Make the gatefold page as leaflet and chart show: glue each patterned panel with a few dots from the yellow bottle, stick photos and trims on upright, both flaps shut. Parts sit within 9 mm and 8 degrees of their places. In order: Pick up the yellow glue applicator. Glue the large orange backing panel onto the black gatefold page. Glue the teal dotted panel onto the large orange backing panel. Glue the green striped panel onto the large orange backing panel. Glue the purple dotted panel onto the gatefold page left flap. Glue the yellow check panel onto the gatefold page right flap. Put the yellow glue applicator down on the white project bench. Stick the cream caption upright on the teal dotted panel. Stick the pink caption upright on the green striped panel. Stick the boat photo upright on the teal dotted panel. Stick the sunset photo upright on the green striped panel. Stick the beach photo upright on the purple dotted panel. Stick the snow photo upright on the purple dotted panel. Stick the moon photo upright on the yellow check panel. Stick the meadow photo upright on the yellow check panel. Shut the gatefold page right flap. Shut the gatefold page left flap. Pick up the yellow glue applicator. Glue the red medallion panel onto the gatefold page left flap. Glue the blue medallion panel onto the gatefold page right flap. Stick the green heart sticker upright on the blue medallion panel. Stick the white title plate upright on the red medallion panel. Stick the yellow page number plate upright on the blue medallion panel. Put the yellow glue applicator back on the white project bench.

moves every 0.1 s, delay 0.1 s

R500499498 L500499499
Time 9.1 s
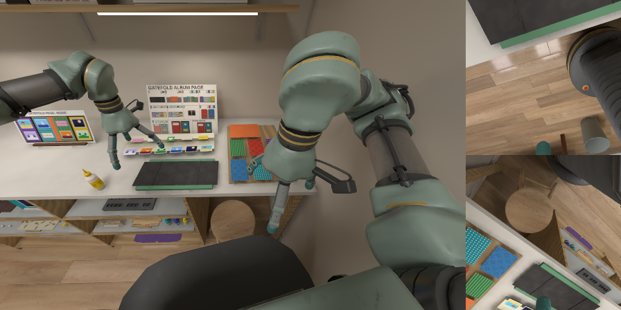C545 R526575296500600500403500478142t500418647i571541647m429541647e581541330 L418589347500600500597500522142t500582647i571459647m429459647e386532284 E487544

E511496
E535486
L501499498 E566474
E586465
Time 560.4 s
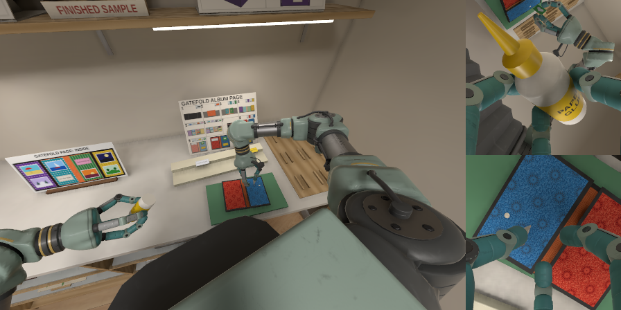C549 R520650343519593470404512474035t500475647i523513646m477513647e576577341 L438607289581534548452488587035t500534646i518489644m483487644e394622200 E471549

R505495497501498516500
R506496497501498517500
R506496498502498517500
R506497498502498518500t500500499
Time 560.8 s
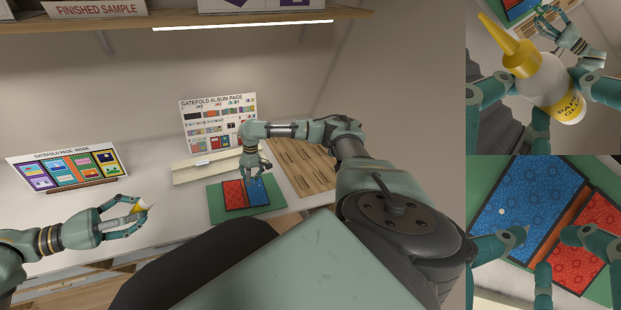C549 R521648342498596472405490471036t500474647i523513646m477513647e587578335 L438607289581534548452488587035t500534646i518489644m483487644e393622200 E471549

R506497497502497518500
R506498497502497518500
R506499497502497518500
R506499497501498518500
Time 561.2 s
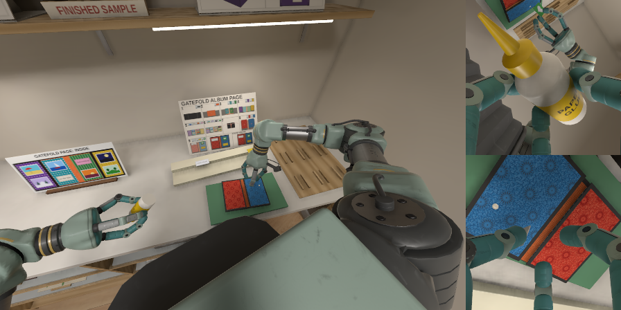C549 R522648341480594473409472468036t500474646i523513646m477513647e599578328 L438607289580534548452488587035t500534646i518489644m483487644e393622200 E471549

R506500498501498517500t500500501
R506500498502498516500
R505501498502498515500
R505501498502498513500
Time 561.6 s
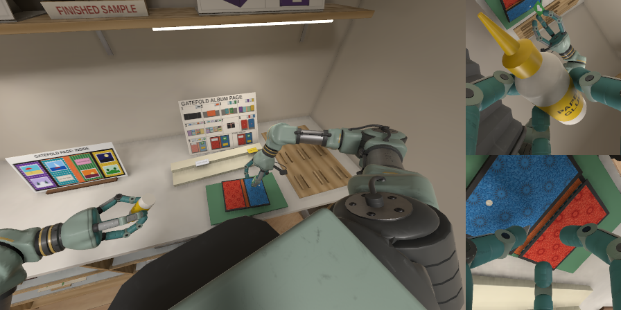C549 R524648341461589474418454465036t500474647i523513646m477513647e607577322 L437607289580534548452488587035t500534646i518489644m483487644e393622200 E471549

R504501498501498511500
R503500498501499507500
R501499498t500501500
hold
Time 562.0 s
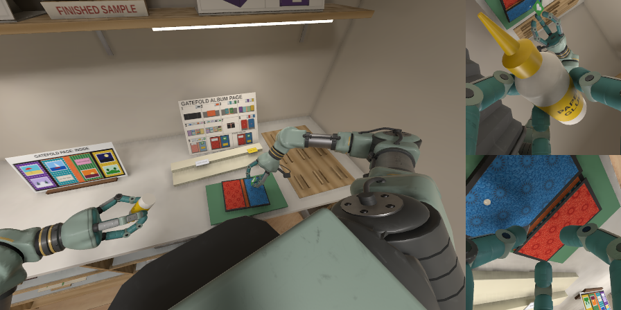C549 R525649341451584475425445463036t500474647i523513646m477513647e610576319 L437607289580534548452488587035t500534646i518489644m483487644e393622200 E471549

hold
hold
hold
R499499498
Rt500499500
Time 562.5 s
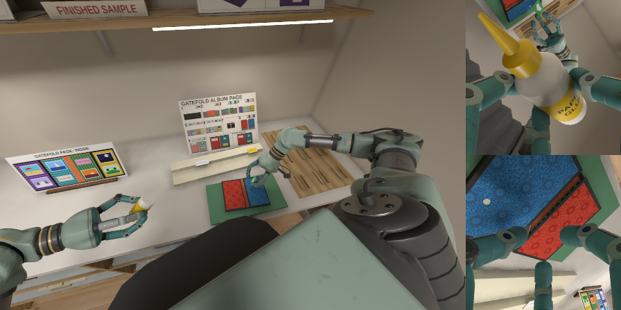C549 R525649341451583475425445463035t500475647i523513646m477513647e610576319 L437607289580534548452488587035t500534646i518489644m483487644e393622200 E471549

hold
hold
R500498498
R499500498500499500500
R497503499501496500500t500500499
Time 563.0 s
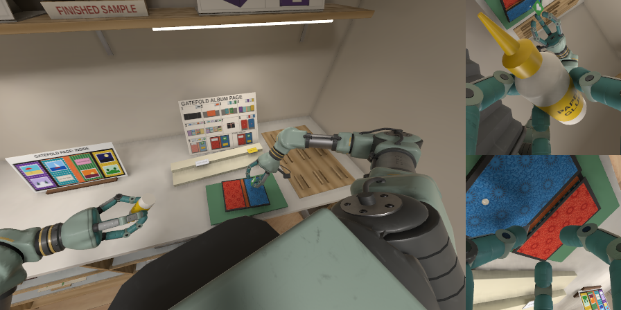C549 R525649340451583475425445463036t500474647i523513646m477513647e609576319 L437607289580534548452488587035t500534646i518489644m483487644e393622200 E471549

R496505499502495500500
R497505499
R500504499501498499500
R503503498499500496500
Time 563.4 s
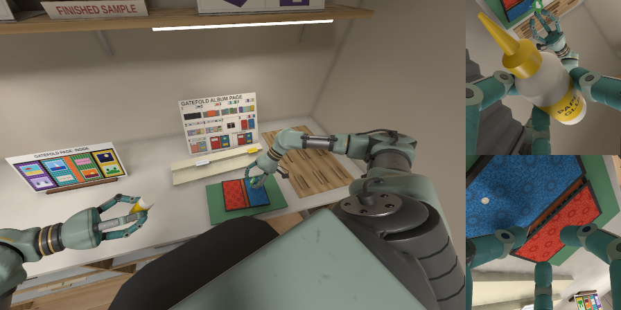C549 R524651340453584473427446458036t500474646i523513646m477513647e608578320 L437607289580534548452488587035t500534646i518489644m483487644e393622200 E471549

R504503498499500494500t500500501
R504503498499500493500
R503504498499500493500
R503504498498500493500
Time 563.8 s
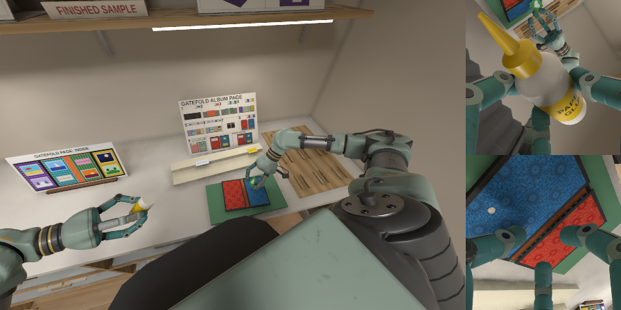C549 R525653340459587472423451459036t500474647i523513646m477513647e606579322 L437607289580534548452488587035t500534646i518489644m483487644e393622200 E471549

R504504498498500492500
R504504498498500492500
R503505499499500493500
R503505499499500493500
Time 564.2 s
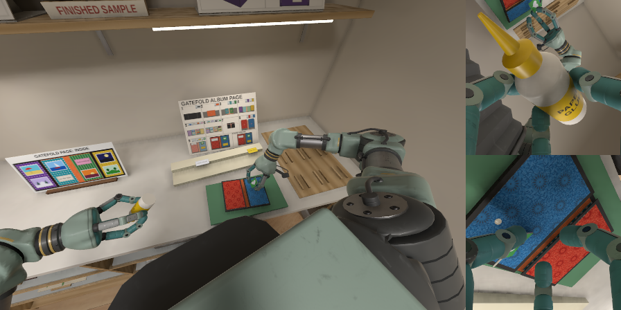C549 R527655340468590470419457460036t500474647i523513646m477513647e604580323 L437607289580534548452488587035t500534646i518489644m483487644e393622200 E471549

R502505498499500493500t500501500
R502505498498500492500
R501506498498500493500
R501506499499500493500
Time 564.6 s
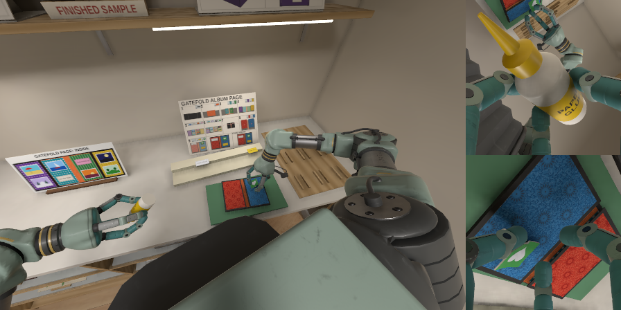C549 R528658340476592468415464461035t500475647i523513646m477513647e600581326 L437607289580534548452488587035t500534646i518489644m483487644e393622200 E471549

R501505498499500494500
Rt500499500
R501500499
hold
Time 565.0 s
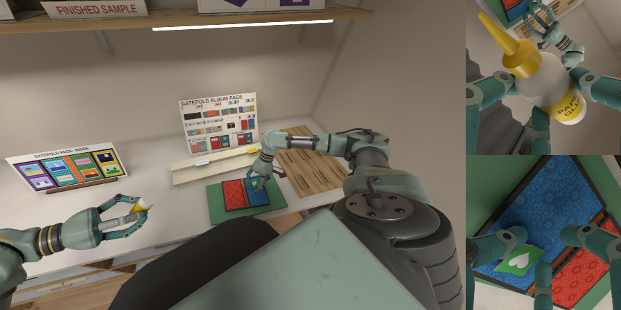C549 R528659339481593467413469462036t500474647i523513646m477513647e598582327 L438607289580534548452488587035t500534646i518489644m483487644e393622200 E471549

hold
hold
R501499500500503500500i496498501m505497500
R502500500500506500500t500501500
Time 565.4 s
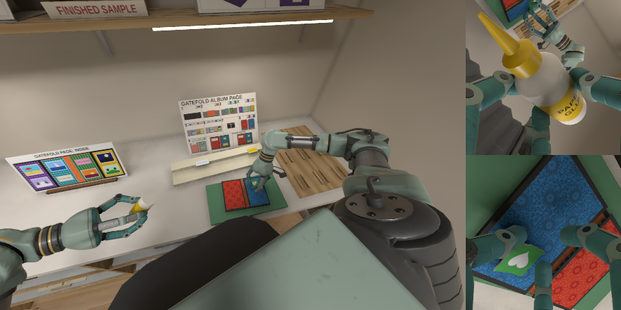C549 R528659340481593467413468462035t500474647i522513646m478513647e598582327 L438607289580534548452488587035t500534646i518489644m483487644e393622200 E471549

R503500501500508500500i496498500
R503500501500508499500t500504499i497498498m503498498
R501500501498505494500t500509497i491495495m509495495
R499500500496502488500t500514494i485492491m515492491
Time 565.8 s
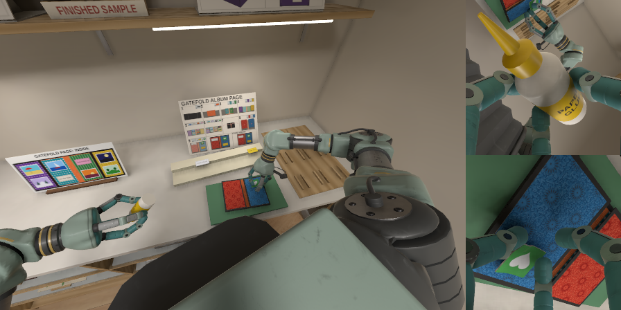C549 R529660340480593469409470471024t500478646i517509645m484509645e599582326 L437607289580534548452488587035t500534646i518489644m483487644e393622200 E471549

R496500500495500484500i486492492m513492492
R496500500495500483500t500507498i493496497m507496497
R497501500497500488500t500497503i505503505m496502504
R499501499498500494500t500495504
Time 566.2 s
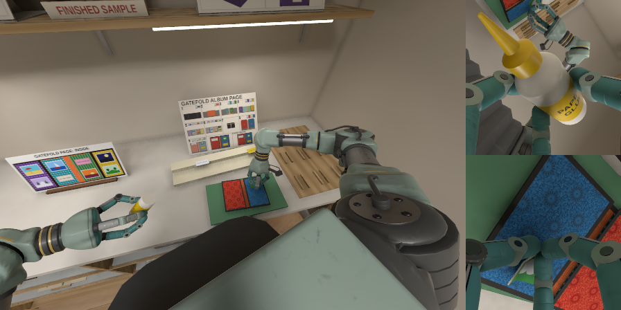C549 R529660340497593463405486472003t500488642i507504641m492504641e590583332 L438607289580534548452488587035t500534646i518489644m483487644e393622200 E471549

R501501499m496502503
R501501498t500494503i508505504m492505504
R501501498t500494502
Rt500494502i505503502m493504503
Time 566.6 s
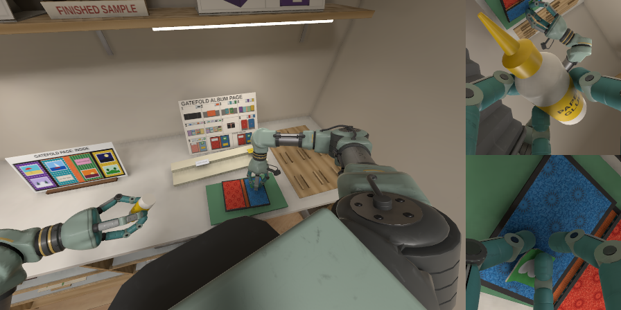C549 R529661341499593462405487472019t500480646i516510647m488508645e589584332 L438607289580534549452488587035t500534646i518489644m483487644e393622200 E471549

Rm492504502
Rm491504503
R500499499m491504503
Rt500497501m492503503
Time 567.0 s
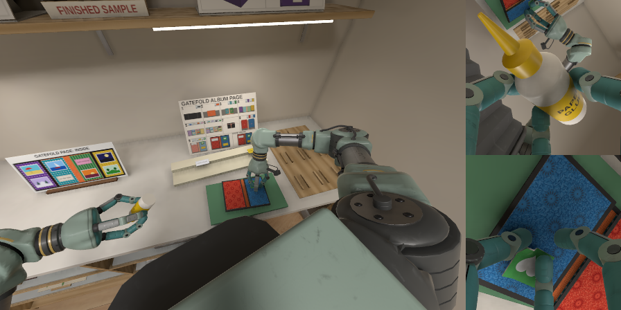C549 R529661341499593462405487472024t500478647i517510647m485510645e589584332 L438607289580534548452488587035t500534646i518489644m483487644e393622200 E471549

Rm491503503
Rt500499500
Rm491503503
Rt500501500
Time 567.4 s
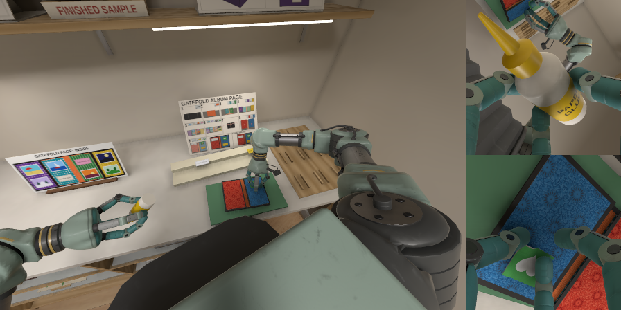C549 R529661341499593462405487472025t500477647i517510647m484510645e589584333 L438607289580534548452488587035t500534646i518489644m483487644e393622200 E471549

R500500499500500497500t500502500m491503504
R499501500499500492500t500500499i502501500m488504504
R499501499498500491500m488504504
R500501498t500500499
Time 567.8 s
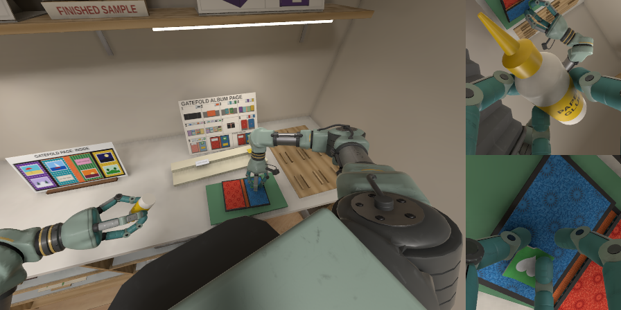C549 R528661341505592461404493472026t500478646i519511647m484510645e585584335 L437607289580534549452488587035t500534646i518489644m483487644e393622200 E471549

R502501497t500497500i503502500m484506504
R503501497t500499501i502501500m484506504
R504501497t500496500i504502499m480509503
R504501497t500499500i501501500m482507504
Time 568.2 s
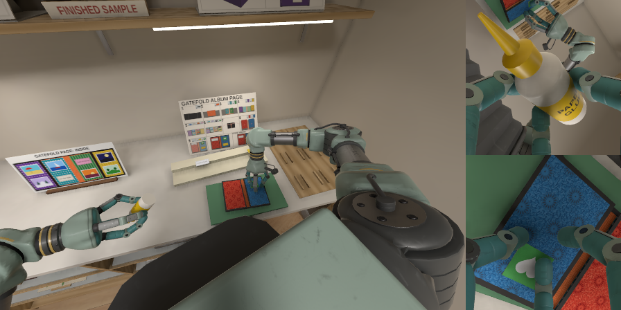C549 R529660340506592461404495472031t500476647i521512647m481512646e586583335 L438607289581534549452488587035t500534646i518489644m483487644e393622200 E471549

R504501497t500495500i505503500m478509503
R503501497t500498500i502501500m480508503
R503501497t500494500i505503500m476510502
R502501497t500498500i502501500m479508503
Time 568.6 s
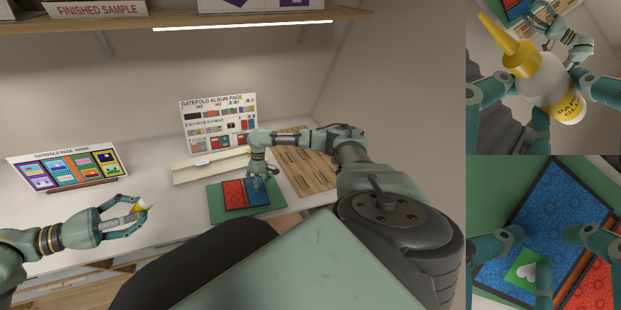C549 R530660340506592461404495472041t500472647i524514647m476515645e587583334 L437607290580534549452488587035t500534646i518489644m483487644e393622200 E471549

R502501497t500495500i505503500m475510502
R502501497t500496500m476510503
R502502498
Rm478509503
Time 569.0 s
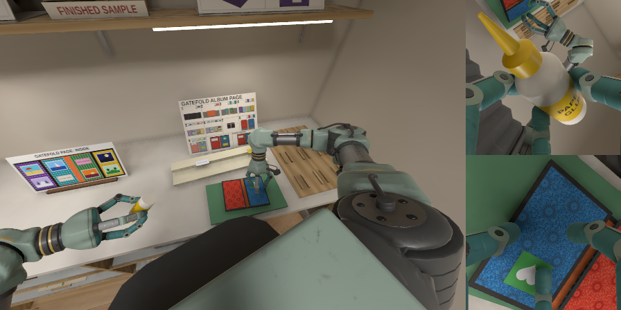C549 R531659339506592461404495472052t500466647i529517647m470518645e587582334 L437607290580534549452488587035t500534646i518489644m483487644e393622200 E471549

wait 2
R501499500m480508503
R501495501m480508504
R504494505
R507497509
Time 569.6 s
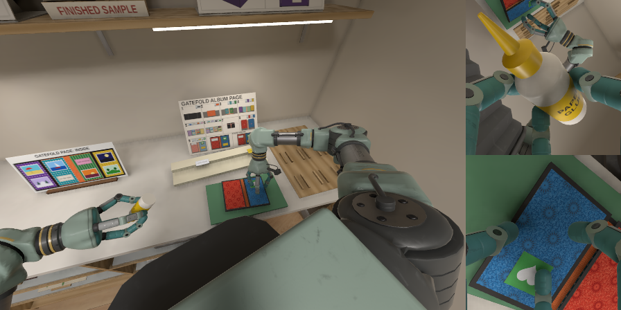C549 R531658339506592461404495472058t500466647i529517647m463521648e588581334 L437607290580534548452488587035t500534646i518489644m483487644e393622200 E471549

R507502508m489504501
R505505505m493500501
R503508502m494497500
R503510500m495495500
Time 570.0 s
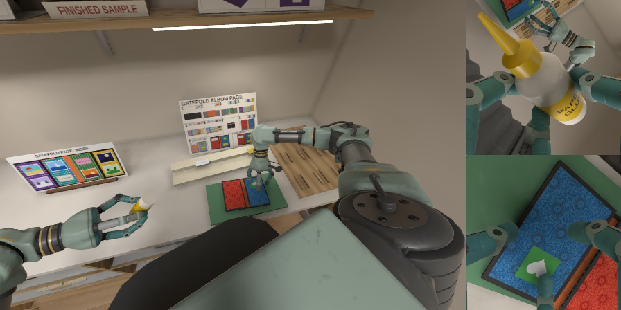C549 R532658342506592461404494472059t500466647i529517647m463525649e588581334 L438607289581534549452488587035t500534646i518489644m483487644e393622200 E471549

Rm495494500
R504507498m496493501
R505502498m496492502
R507497497m496491502
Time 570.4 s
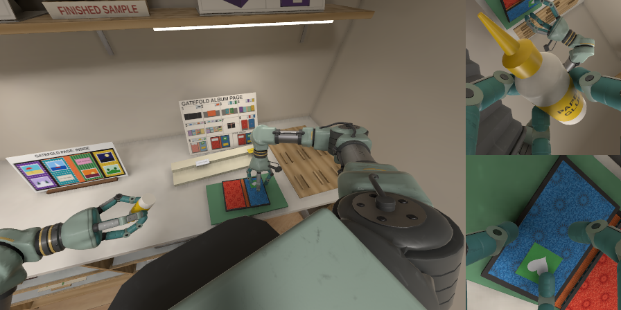C549 R532659342505592461404493472057t500466647i529517647m466524647e589582334 L438607289581534549452488587035t500534646i518489644m483487644e394622200 E471549

R511496497m497490501
R513498498m498491500
R511501499m501495500
R507504499m502495499
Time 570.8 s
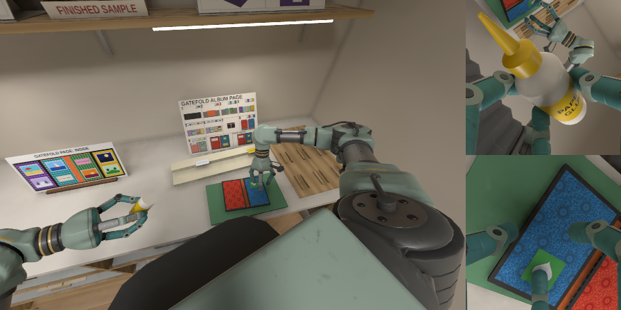C549 R536658342506592461404495472055t500466647i529517647m465514648e590580333 L438607289580534548452488587035t500534646i518489644m483487644e393622200 E471549

R503506499
R501507499m501498499
R500505499m501502500
Rm499504501
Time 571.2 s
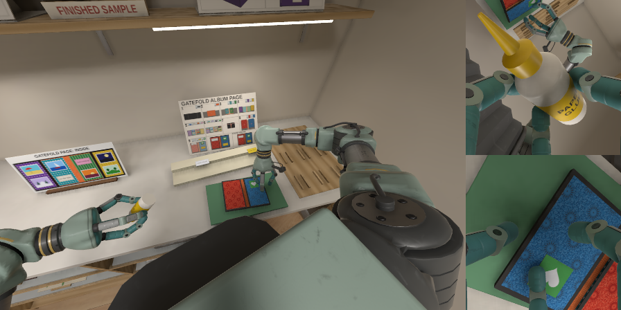C549 R536660342506592461404495473050t500466647i529517647m470510645e590581333 L438607289580534549452488587035t500534646i518489644m483487644e393622200 E471549

Rm498506502
Rm495505503
R500496497m495506503
R500489497m494507503
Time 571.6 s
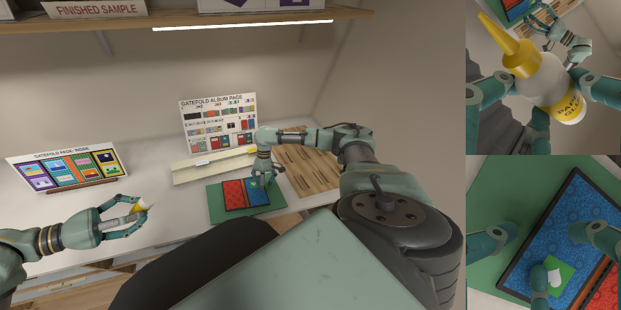C549 R536660342506592461404495473050t500466647i529517647m472511646e590581332 L438607289580534548452488587035t500534646i518489644m483487644e393622200 E471549

R500479497m495507502
R500470499m498505501
R500466499m502501499
R500468499m503499499
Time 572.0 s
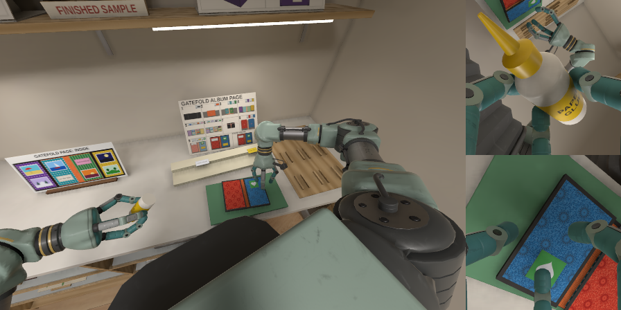C549 R536649342506592461404495473054t500466647i529517647m468518647e592576333 L438607289581534548452488587035t500534646i518489644m483487644e393622200 E471549

R500478499
hold
R500497499
hold
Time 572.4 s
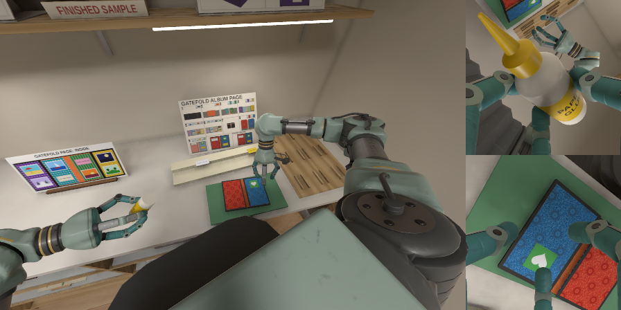C549 R536646342506592460404495473052t500466647i529517647m470517647e593574333 L438607289580534548452488587035t500534646i518489644m483487644e393622200 E471549

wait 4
R500499500
hold
hold
hold
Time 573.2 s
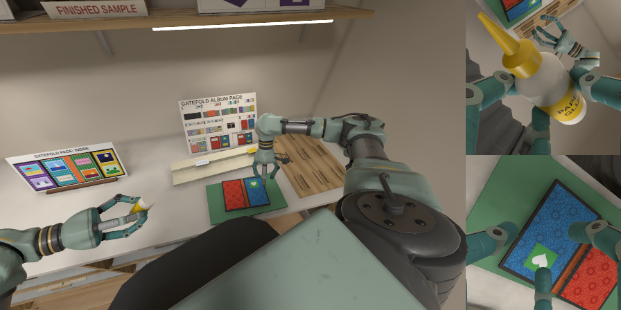C549 R536646342507592460404495473052t500466647i529517647m470517647e593574333 L438607289580534548452488587035t500534646i518489644m483487644e393622200 E471549

hold
Rt500493502i506503502m495503502
Rt500480504i519511504m481511504
Rt500466502i529517502m471517502
Rt500463499i535520498m465520498
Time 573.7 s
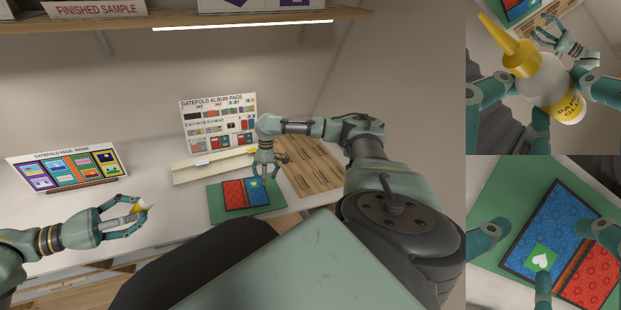C549 R536646342506592460404495472089t500447650i545526651m454526651e593574333 L438607289580534548452488587035t500534646i518489644m483487644e393622200 E471549

Rt500472496i526515496m475515496
hold
Rt500493498
Rm498501499
